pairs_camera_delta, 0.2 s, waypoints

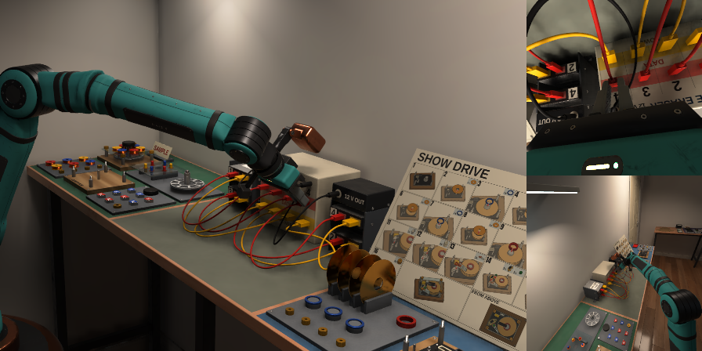R 86 55 1558, 54 59 61, -60 -24 76, 13. Camera 576, 3 -96 -27

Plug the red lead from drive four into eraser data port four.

position x=+0 y=+3 z=+1 rotation rx=+0.4 ry=+0.4 rz=-0.6 grip=-13
